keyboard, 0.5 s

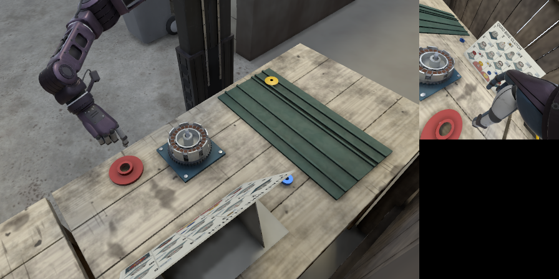R -281 583 477, 2 100 3, 79 0 -62, 41, tips 12 -2 104, 18 70 105, 5 34 54, -8 32 50, -18 32 46. Base. Camera 792, -4 78 62, 100 5 0

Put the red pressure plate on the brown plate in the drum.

> a28 f107 w29 k1 e10 j1 x1
